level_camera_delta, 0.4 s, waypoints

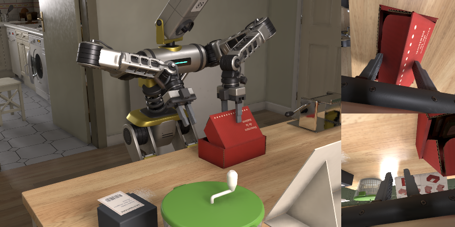R 55 456 1399, 35 79 -51, 79 5 61, 25. L 219 479 1504, 4 100 -7, 55 -8 -83, 64. Base. Camera 1397, -1 29 96, 100 3 0

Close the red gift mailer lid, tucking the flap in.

R447490444487472516508 L498527503487500491495 B500500500
